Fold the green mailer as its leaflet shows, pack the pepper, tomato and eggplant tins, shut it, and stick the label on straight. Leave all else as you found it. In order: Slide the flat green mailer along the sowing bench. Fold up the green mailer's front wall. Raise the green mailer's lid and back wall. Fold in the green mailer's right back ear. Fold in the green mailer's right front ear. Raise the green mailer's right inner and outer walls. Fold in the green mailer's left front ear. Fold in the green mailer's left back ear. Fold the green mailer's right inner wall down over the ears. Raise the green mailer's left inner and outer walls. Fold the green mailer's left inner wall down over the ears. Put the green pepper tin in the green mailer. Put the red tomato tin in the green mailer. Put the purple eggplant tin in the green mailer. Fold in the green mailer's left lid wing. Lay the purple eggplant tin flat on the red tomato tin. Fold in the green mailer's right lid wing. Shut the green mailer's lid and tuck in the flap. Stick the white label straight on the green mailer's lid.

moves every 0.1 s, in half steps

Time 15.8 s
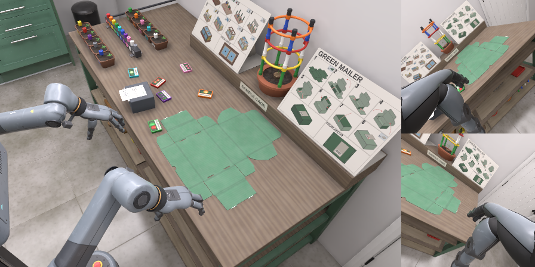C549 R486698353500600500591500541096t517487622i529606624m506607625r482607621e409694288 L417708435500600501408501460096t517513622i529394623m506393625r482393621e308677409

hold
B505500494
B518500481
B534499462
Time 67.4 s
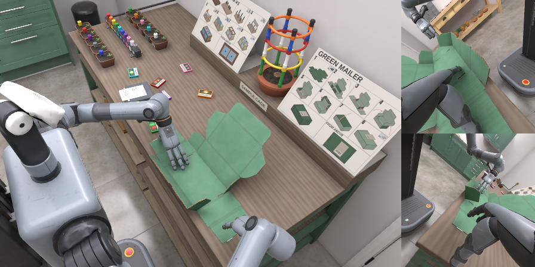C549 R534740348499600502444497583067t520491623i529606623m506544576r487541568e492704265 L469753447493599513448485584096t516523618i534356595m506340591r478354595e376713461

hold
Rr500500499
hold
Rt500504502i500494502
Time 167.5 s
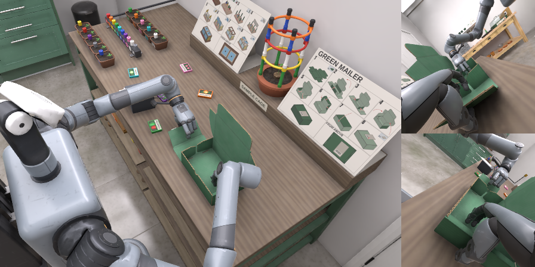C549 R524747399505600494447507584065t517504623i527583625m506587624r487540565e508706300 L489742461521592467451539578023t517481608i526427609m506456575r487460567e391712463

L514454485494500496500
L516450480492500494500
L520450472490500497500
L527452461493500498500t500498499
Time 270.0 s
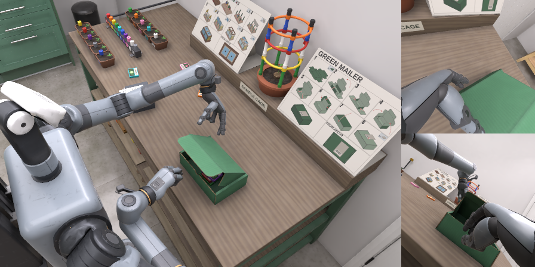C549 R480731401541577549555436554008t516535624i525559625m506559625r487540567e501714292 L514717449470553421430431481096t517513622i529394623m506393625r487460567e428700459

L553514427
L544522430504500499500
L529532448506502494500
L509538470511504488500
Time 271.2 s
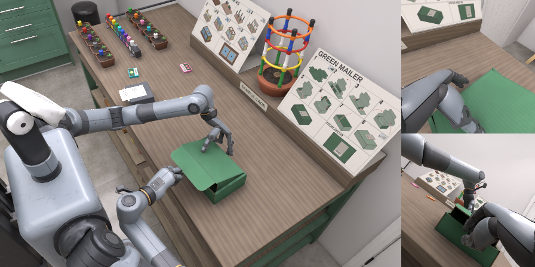C549 R480731401541577549555436554008t516535624i525559625m506559625r487540567e501714292 L519730432481577438412459475096t517513621i529394623m506393625r487460567e421712455

Lt499499500
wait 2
Lt499499500
Lt499498500
hold
Lt500496501
Lt500495501
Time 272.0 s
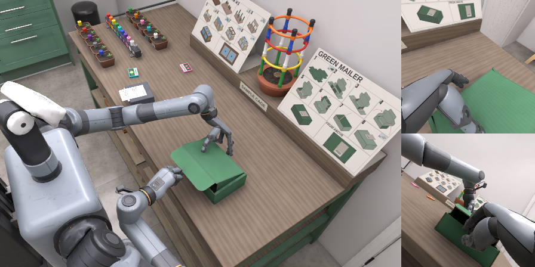C549 R480731401541577549555436554008t516535624i525559625m506559625r487540567e501714292 L519730432481576438413458476096t517512621i529394623m506393625r487460567e421711455

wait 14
Rm500501500
hold
hold
hold
hold
hold
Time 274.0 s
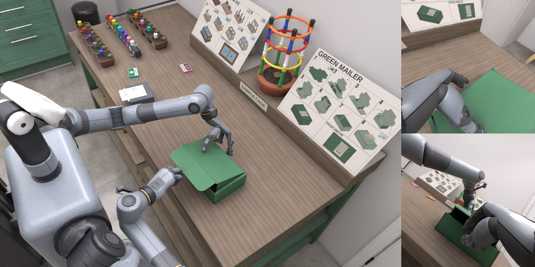C549 R480731401541577549555436554008t516535624i525559625m506559624r487540567e501714292 L519730432481576438413458476096t517509622i529394623m506393625r487460567e421711455

R501500502500498500500 L486502496501498497500t499498501
Rm500502501 L475500494500496500500
R507498508 L481498494496496506500
R515498514 L497496499490498514500
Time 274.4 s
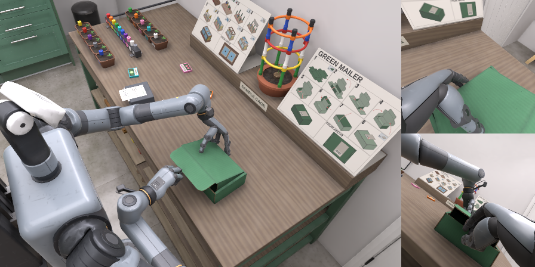C549 R480731402541576550555436554006t516535624i525559625m506556623r487540567e501714292 L516729431480574436414455474096t517508623i529391622m506391625r487460567e418713455

R523500518m500505502 L504496501487498517500t499499500
R527502518m500506502e511486509 L506496500487498517500i500503501m500503500
R527500518m500508502 L503498497488498515500i500504502
R526500521497500503500 L503498497489498512500t499499500m500505501
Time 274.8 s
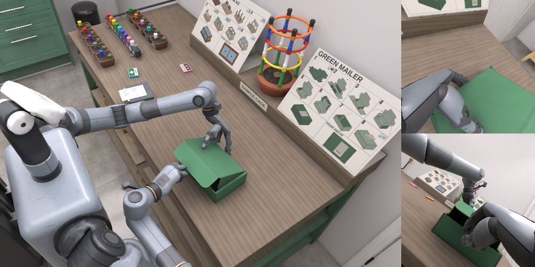C549 R484731405541576550555436554005t516535624i525559625m506554622r487540567e503712293 L518728432473565429421443477096t517509622i529391622m506389624r487460567e424709455

R526500521m500511503 L503500495489496512500i499505502m500506501
R528498520m500512504 L501500496489496512500t500499500i499505502m500507501
R528496520497498503500m500513504 L500502494491496510500
R524494519492498507500m500513504 L499502492494496506500m500507501
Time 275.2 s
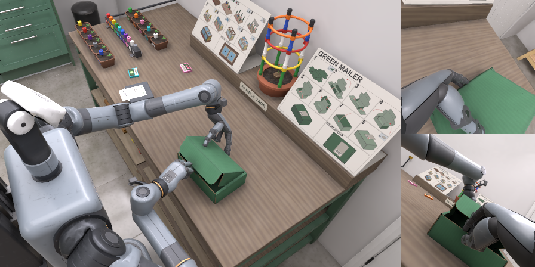C549 R489731408539579548556438555007t516535624i525559625m506557624r487540567e504711294 L519727432470557424428434480096t518511622i529395624m506392624r487460567e428707454

R520492516486500513500m500513504
R517490513479500520500e517480520 Lm500506502
R512488511477500525500e520478523 L497504497501500497500m500506502
R509490508477500525500m500506502e518480523 L497504497503502495500
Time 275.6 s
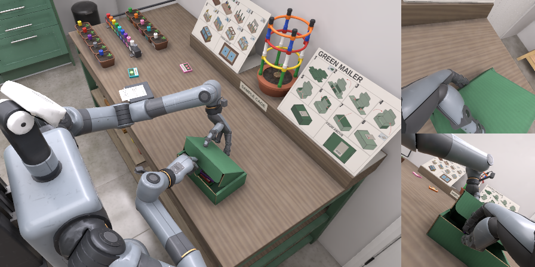C549 R492730410526590536564456563010t516535624i525559625m506564626r487540567e507708298 L519727432470557423428434479096t518510622i529396624m506394625r487460567e428707454

R506492506475500525500 L494504496508504491500t498497500
R506494504476500523500m500503501 L492504496511504488500i500499500
R501498504486500513500m500501500 L492506494512504485500
R503500503m500501499 L491510492513506483500t497498500
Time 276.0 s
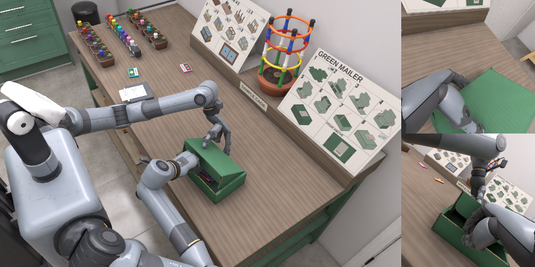C549 R492731410514596523569474568009t516535624i525559625m506562626r487540567e509705302 L518727432473565429422442477096t519510622i529396624m506395625r487460567e425708455

R503502501m500501499 L491512492513506483500i500499499m500503500
R499504498 L491512492511504483500t495498500i500498499m500502500
R492508494 L489514493509502484500m500501500
R485512488 L489516493509502484500t493498500i500497499m500499500
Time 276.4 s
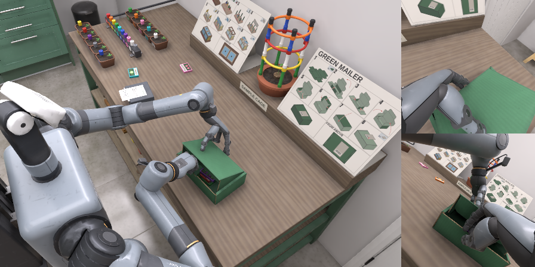C549 R490732409514596523569473568008t516535624i525559625m506559624r487540567e509706302 L517729431479573435416452475096t521510622i529396624m506396625r487460567e421711455

R480516486 L490516495511504483500i500496499m500498500
R482512485502500499500m500504501 L492514496509504484500t492497500
R489508491m500503501 L495510497507502489500t494498500m500499499
R495504497500498500500m500499500 Lm500499500
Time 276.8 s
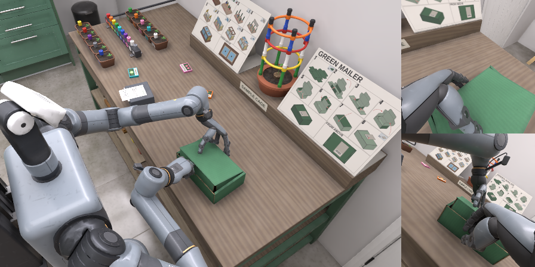C549 R487734407515596524569473567010t516535624i525559625m506563625r487540567e507708300 L516731431484578439412461473096t514508622i529392623m506394625r487460567e416714455

Rm500497500 Lt499499500m500499500
Rm500497499 Lt500499500i500501500
Lt501499501
hold
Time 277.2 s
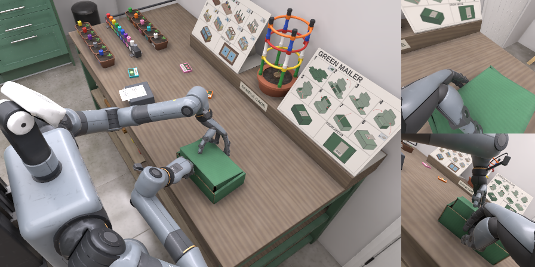C549 R487734407515596524568473568008t516535624i525559625m506559624r487540567e507708300 L516731431484578440412461474096t514508622i529393623m506393625r487460567e416714455

Lt502500501i500501501
L499500498t502500500
Lt502501500
Lt501504500
hold
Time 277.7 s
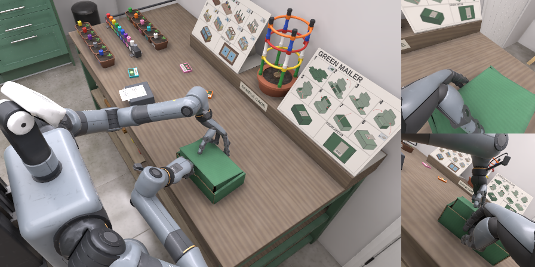C549 R487734407515596524568473568008t516535624i525559625m506559624r487540567e507708300 L516731431484578440412462474096t516511622i529393623m506393625r487460567e416714455

Lt500503500
hold
hold
R486492490501496497500 L495504504506496492500
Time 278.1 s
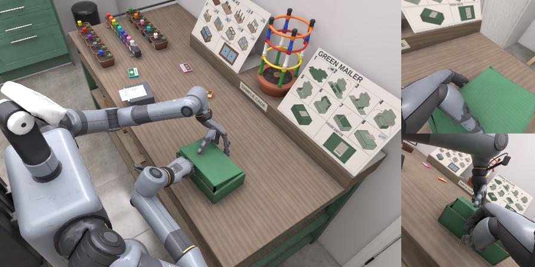C549 R487734406515596524568472568008t516535624i525559625m506559624r487540567e507708300 L516731431485578440411462473096t516513622i529394623m506393625r487460567e416714455

R473484484503492497500e503492490 L492508507511494482500
R480468492498494501500 L492510507512496479500
R499452503493494504500 L497512505512498479500
R520452502491486505500e490510491 L501512504509500484500
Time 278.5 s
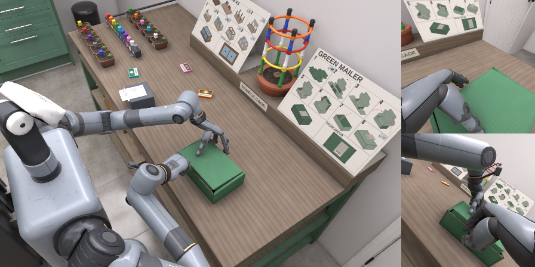C549 R484726405513597523564474573008t516535624i525559625m506559624r487540567e509705300 L515733432499585447408479468096t518514621i529394623m506393625r487460567e409718455

R535460492491478503500e441574469 L501510502506500487500
R544466479492474501500e389626477 L499508498506500492500
R549470471490472497500e374624501 L497510499503500495500
R552474472490472497500e408576514 L498510501t499498501
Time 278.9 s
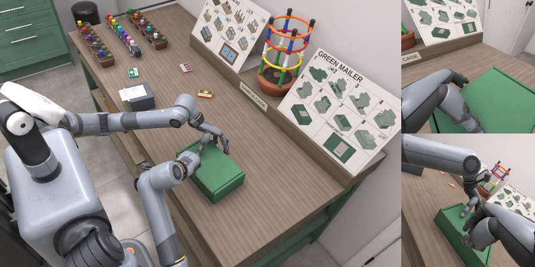C549 R493719400507598518547481586008t516535624i525559625m506559624r487540567e490726297 L515734432503586449407485468096t517514621i529394623m506393625r487460567e406719455

R545476478492474496500e465526510 L500512500
R529486486495484497500 Lr500500499
L500512500t499497501
R503498501
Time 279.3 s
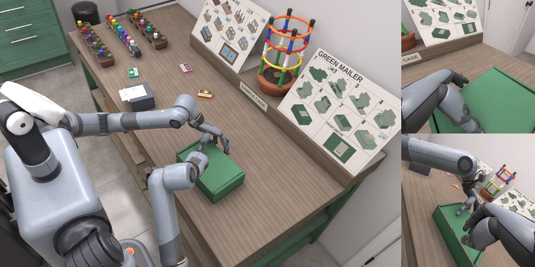C549 R498717398507599516538483591008t516535624i525559625m506559624r487540567e485729298 L515735432504586450407485468096t517514621i529394623m506393625r487460566e405719454

L498510501498500501500r500500501
Lt500496501
hold
hold
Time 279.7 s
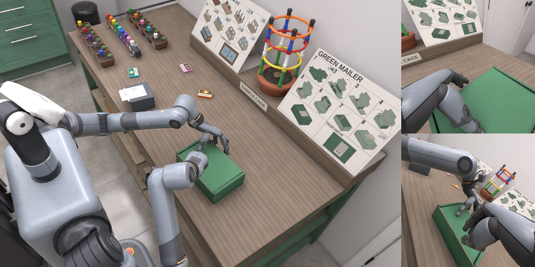C549 R498716398507599516539483591008t516535624i525559625m506559624r487540567e486729298 L515735432504587450406486468096t517513622i529394623m506393625r487460566e405719455

R501502504
Lt499497501
Lr500500501
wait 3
Lt499497501
hold
R503500501 Li500504501m500501500
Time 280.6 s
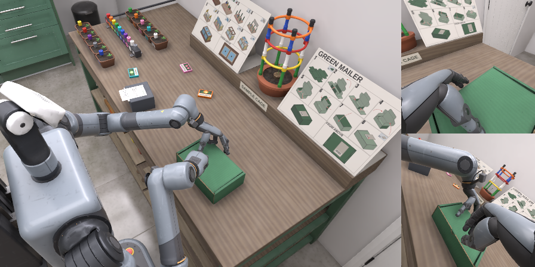C549 R498716398507599516539483591008t516535624i525559625m506559624r487540567e486729298 L515735432504587450406485468096t517513622i529394623m506393625r487460567e405719455

R520498502500494500500 L501492502t499493502i499510501m500507500
R542496500500488500500 L504466505497500503500t500488502i499515501m500512500
R557494500500484500500 L506444506t500489501i499512500m500512500
R561494498502484499500 L501436510500500500500t500489500i500498500m500512500r500500499
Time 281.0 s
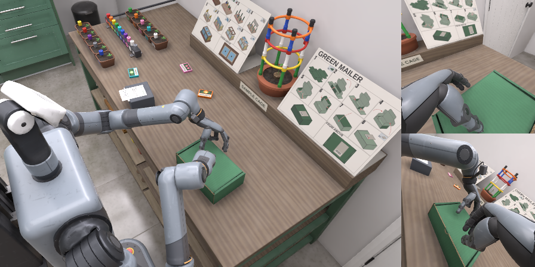C549 R505716398506599516532483593008t516535624i525559625m506559624r487540567e488727297 L516728433503586449407484468078t517502624i528409625m506404625r487460567e408717456

R559494499502484499500 L470452523505498496500t500491500m500512500
R559494501500484500500 L434474541512496492500t500489500m500512500
R558492502500482500500 L412492553516496490500t500489500i500498500m500512500
R558492502502482499500 L407496557515496489500t500490500m500512500
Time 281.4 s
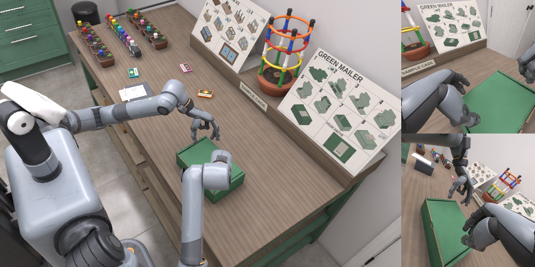C549 R518714398503599517519483597008t516535624i525559625m506559624r487540567e493723297 L505722441508589456407491465061t517489624i528403625m506420625r487460566e396716459

R559494499500484500500 L409498556515496489500t500491500m500511500
R561496498500484500500 L409498554516496490500t500492500m500505500
R559496499499484498500 L409498554518496490500t500492500m500504500
R558494502501484497500 L407500555517496488500t500498499i500504500m500503499
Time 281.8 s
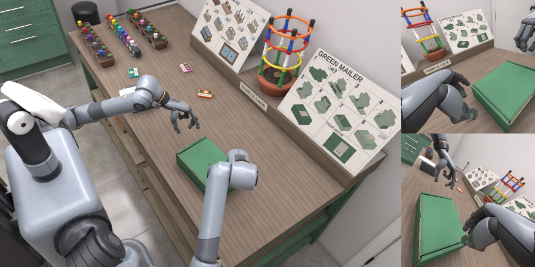C549 R531713398501599517507483598008t516535624i525559625m506559624r487540567e499718299 L485721453517593468408504461046t517479624i528402625m506429625r487460566e372716458

R540494501502490499500 L410500558515498489500t500502500i500501500m500501500
R516498499500496500500 L413500561516498490500t500498500i500504500
L419498566516496490500t500498500i499508500
R500500500 L423498571515496489500t500497500i499511500
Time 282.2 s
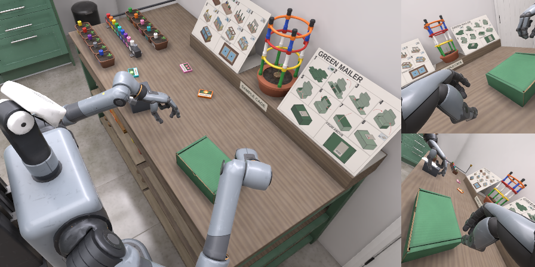C549 R536713398501599517501483598008t516535624i525559625m506559624r487540567e501716300 L467720467526594479410517461041t517477624i528408625m506431625r487460566e352715448

L419500567515496489500i499510500
R500500500 L414500563516496490500i499510500
L409500556516496490500i499511500
L407500549516496490500i499512500
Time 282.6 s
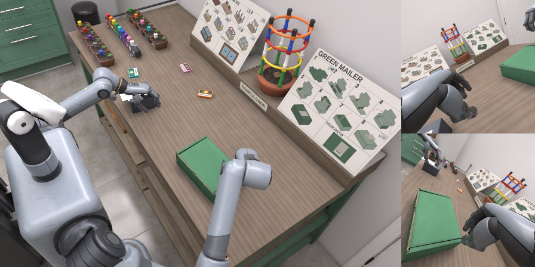C549 R536713399501599517501483598008t516535624i525559625m506559624r487540567e501716300 L449720481535593491413529461033t517476624i526422625m506431625r487460566e339715435

L401500538517496488500t500492498i500503499m500504498
L398498530517494488500t499500500i500499500m500501500
L400500534518494490500t500502500i500503500m500499500
L404500541518496490500t500503501m500498501
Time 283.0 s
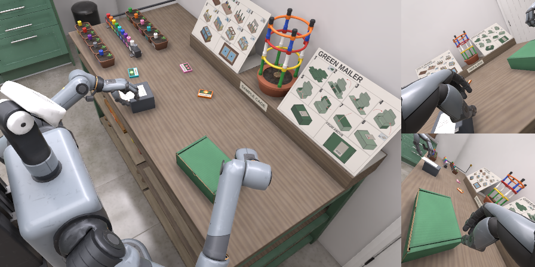C549 R536713398501599517502483598008t516535624i525559625m506559624r487540567e501716300 L428719490543590505417541462028t517474623i526427625m506432624r487460566e331716417

L407500549517496488500
L408500552517496488500
L410500554515496489500
L412500553515496489500
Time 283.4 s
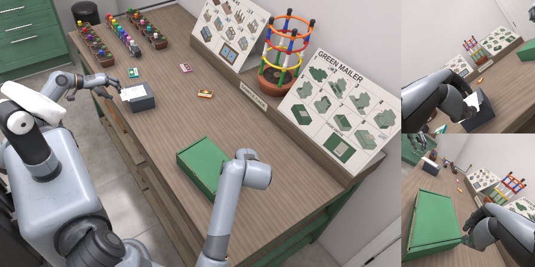C549 R536713398501599517502483598008t516535624i525559625m506559624r487540567e501716300 L408719501551585517423553466028t517475624i526431625m506431625r487460566e331718409

L436500536512498492500
L474500515
hold
hold
